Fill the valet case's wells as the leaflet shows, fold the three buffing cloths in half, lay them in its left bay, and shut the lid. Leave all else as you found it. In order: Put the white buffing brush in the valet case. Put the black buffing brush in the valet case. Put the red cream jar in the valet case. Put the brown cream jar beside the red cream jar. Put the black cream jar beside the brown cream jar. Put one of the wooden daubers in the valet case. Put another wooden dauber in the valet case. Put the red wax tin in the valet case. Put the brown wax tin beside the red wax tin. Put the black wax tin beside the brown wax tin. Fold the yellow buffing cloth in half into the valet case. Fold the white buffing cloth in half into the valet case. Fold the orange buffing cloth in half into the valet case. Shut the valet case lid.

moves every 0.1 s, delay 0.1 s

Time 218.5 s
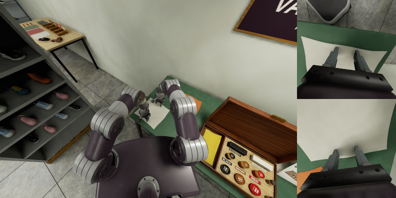C555 R526717386500600500424500565050e532603344 L492716346500600500424500565048e480594322 E492555

hold
hold
R499502500500500501494 L499502499500500500494
hold
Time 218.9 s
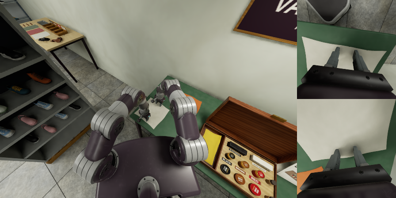C555 R526717386500600500424500565042e532603344 L492716346500600500424500565043e480594323 E492555

hold
R499502499501500500500
R499502499501500500494 L499502499500500500494
hold
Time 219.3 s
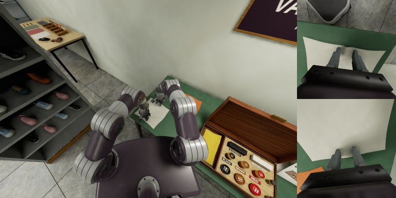C555 R526717386500600500424500565032e532603345 L492716346500600500424500565032e480594323 E492555

L499501499
R499501500
R499501500500500501494 L500502499500500500494
hold
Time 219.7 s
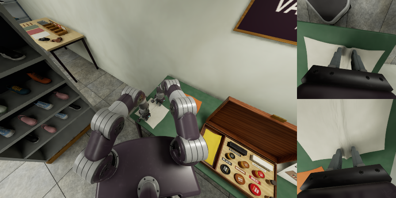C555 R526717386500600500424500565026e532603344 L492716346500600500424500565027e480594323 E492555

R499502499
hold
R499502499500500500494 L499501499500500500494
hold
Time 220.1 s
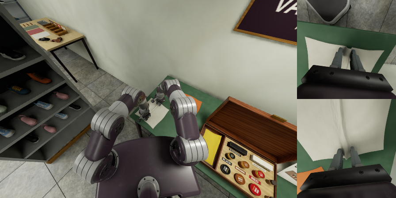C555 R526717386500600500424500565021e532603344 L492716346500600500424500565021e480594323 E492555

L499502499
hold
R499502499501500500494 L499502499500500499493
hold
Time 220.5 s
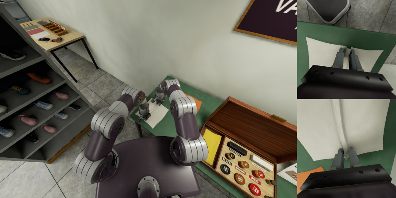C555 R526717386500600500424500565016e532603345 L492716346500600500424500565015e480594323 E492555

hold
hold
R499502499500500501494 L499501499500500500495
hold
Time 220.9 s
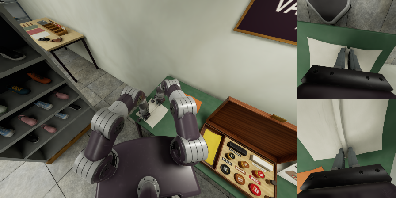C555 R526717386501600501424500565016e532603344 L492716346501600500424501565015e480594323 E492555

L500502499
hold
R499501499500500500496 L499502499500500500496
hold
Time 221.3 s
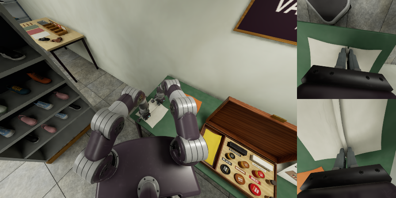C555 R526717386500600501424500565010e532603344 L492716346500600500424500565010e480594323 E492555

R500502499
hold
R499502499500500500495 L499501499500500500495
hold
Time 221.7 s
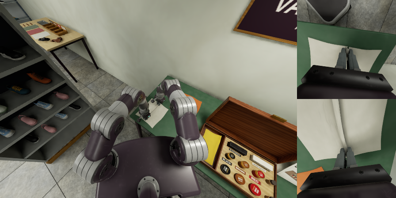C555 R526717386500600501424500565008e532603344 L492716346500600500424500565010e480594323 E492555

L500502499
hold
hold
R500502499
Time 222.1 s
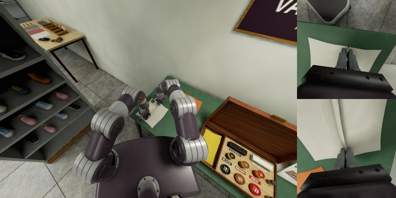C555 R526717386500600500424500565008e532603344 L492716346500600500424500565010e480594323 E492555

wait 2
R500499499 L499499499
R500496499 L499496499
R500490499 L500490499
R499485498 L500485498
R499481498 L499481497
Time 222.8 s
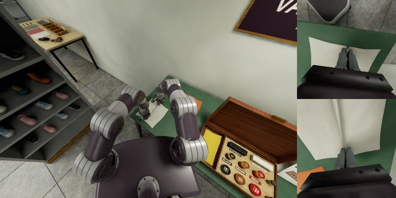C555 R526715385500600500424500565008e532601343 L492714346500600500424501565010e480592321 E492555

R499478499 L499479498
R500477500 L499478499
R500478499500499500500 L500478499500499500500
R499478499 L500478499
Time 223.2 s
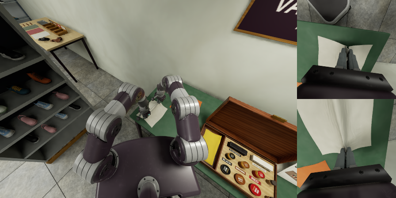C555 R526707386500600501424500565008e532594342 L492706346500600500424500565010e479585320 E492555

R499477499499499500500 L500478498500499500500
R499477500499499500500 L500478498500499500500
R499477500500499500500 L500478498500499500500
R499478500500499500500 L500478498500499500500
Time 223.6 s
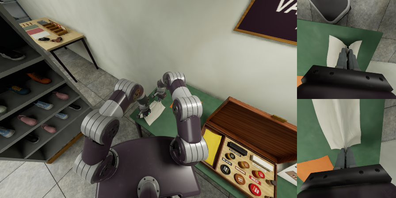C555 R526697386500600500423500564008e532587341 L492697346501600500423500564010e478577317 E492555

R499478499500498500500 L500478498500499500500
R499477500 L500478498500499500500
R499477500500499500500 L500478498500498500500
R499478500 L500478498
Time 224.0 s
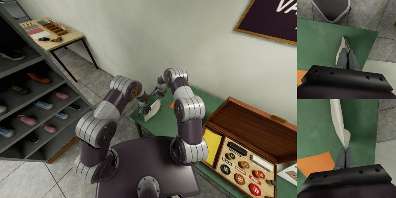C555 R526688386500600500422499562008e533580338 L493688345501600501422500563010e477570313 E492555

R499478499499499500500 L500478498
R499480499 L500481498499499500500
R499484499500499500500 L500484498
R499488500 L500488499500499500500
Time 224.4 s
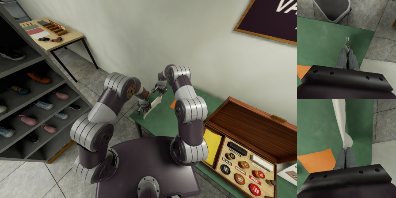C555 R526679386499600500421500561008e533574336 L493679345501600500421500561010e475563310 E492555

R499491500500499500500 L500491499
hold
hold
R500499499
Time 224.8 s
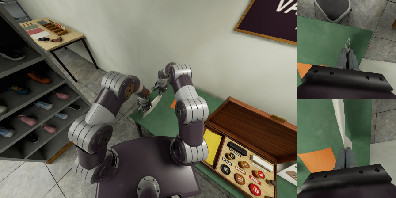C555 R525676387499600500420499560008e533572335 L493676345501600500420500561010e474561309 E492555

L499499499
hold
hold
hold
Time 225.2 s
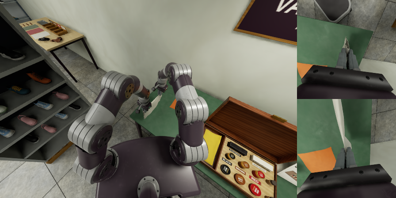C555 R525676387499600500420499560008e533572335 L493676345501600500420500561010e474561308 E492555

hold
hold
hold
hold
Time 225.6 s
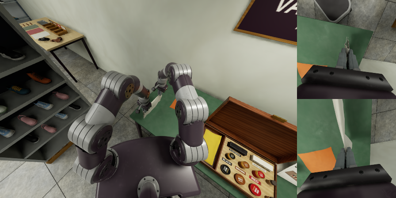C555 R525676387499600500420499560008e533572335 L493676345501600500420500561010e474561308 E492555

hold
hold
hold
hold
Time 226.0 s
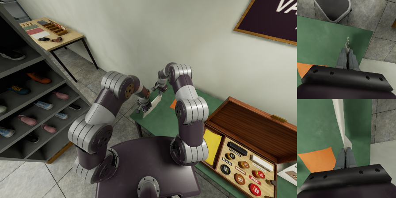C555 R525676387499600500420499560008e533572335 L493676345501600500420500561010e474561308 E492555

hold
hold
hold
hold
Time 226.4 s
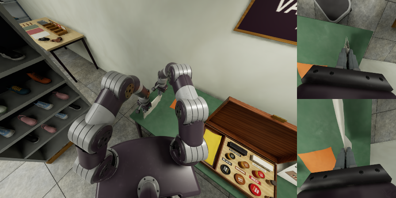C555 R525676387499600500420499560008e533572335 L493676345501600500420500561010e474561308 E492555

hold
hold
hold
hold
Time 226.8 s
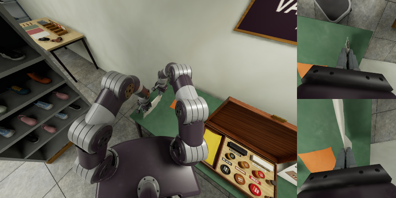C555 R525676387499600500420499560008e533572335 L493676345501600500420500561010e474561308 E492555

hold
hold
hold
hold
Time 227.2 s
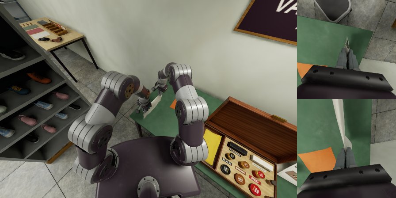C555 R525676387499600500420499560008e533572335 L493676345501600500420500561010e474561308 E492555

hold
hold
hold
hold
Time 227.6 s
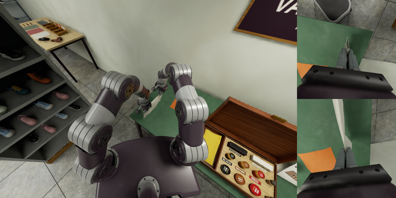C555 R525676387499600500420499560008e533572335 L493676345501600500420500561010e474561308 E492555

hold
hold
B499499500
B496496500
B491490500
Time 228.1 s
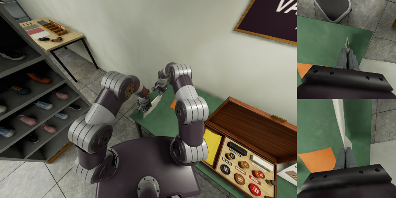C555 R526676387499600500420500560008e533572335 L493676345501600500420500561010e475561308 E492555

B485483500
B479477500
B473470500
B468464500
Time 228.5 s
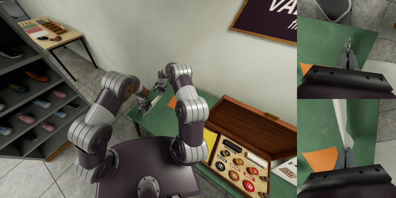C555 R526676386499600500420500560008e532571335 L493676344501600500420501561010e474561309 E492555

R501499499 B463460500
B460456500
B457452500
B454449500
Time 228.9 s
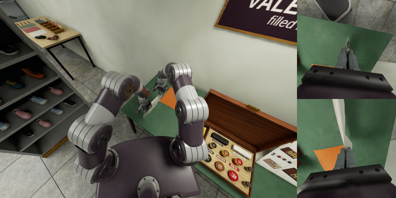C555 R526676386499600500420500560008e531572336 L493676345501600500420500561010e472561310 E492555

B452448500
B452447500
B452447500
B453448500
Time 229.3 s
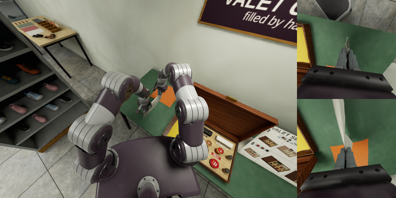C555 R525676387499600500420499560008e533572335 L493676345501600500420500561010e474561308 E492555

B454450500
B457453500
B461456500
B465461500
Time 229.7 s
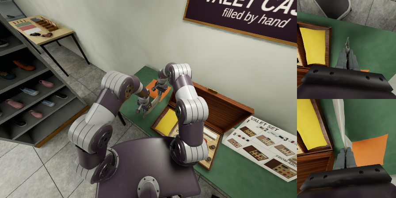C555 R525676387499600500420499560008e530572337 L493675345501600501420500561010e471561311 E492555

B469466500
B474472500
L498499499500500500500 B480478500
B486484500
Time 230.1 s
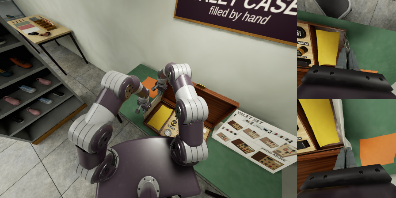C555 R525676387499600500420499560008e531572337 L492676345501600500420500561010e472561310 E492555

B492491500
R499499500500500499500
hold
L498500499
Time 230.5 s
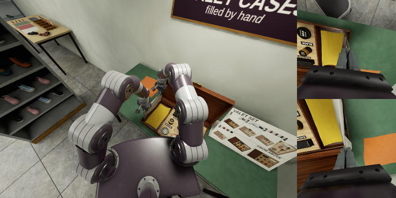C555 R525676387500600500420500560008e532572335 L492676345500600500420500561010e474561309 E492555

hold
hold
hold
hold
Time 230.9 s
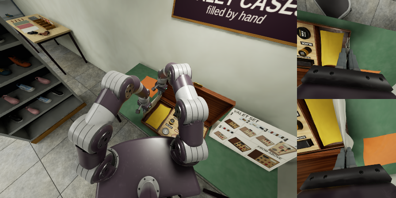C555 R525676387500600500420500560008e533572335 L493676345500600500420500561010e474561308 E492555

hold
hold
hold
hold
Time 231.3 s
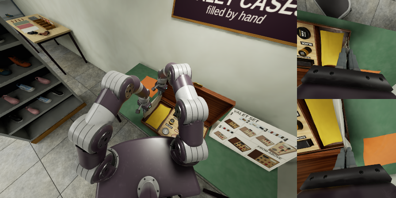C555 R525676387500600500420500560008e533572335 L493676345501600500420500561010e475561308 E492555

hold
hold
hold
hold
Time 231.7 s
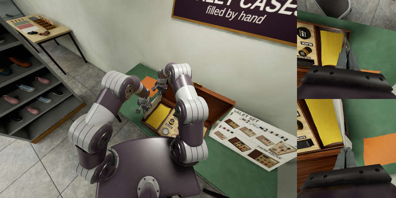C555 R525676387500600500420500560008e533572335 L493676345500600500420500561010e474561309 E492555

hold
hold
hold
hold
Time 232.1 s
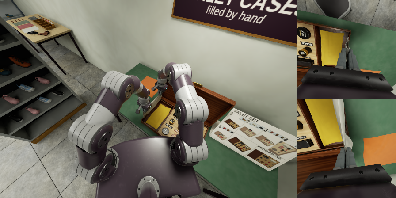C555 R525676387500600500420500560008e533572335 L493676345500600500420500561010e475561308 E492555

hold
hold
hold
hold
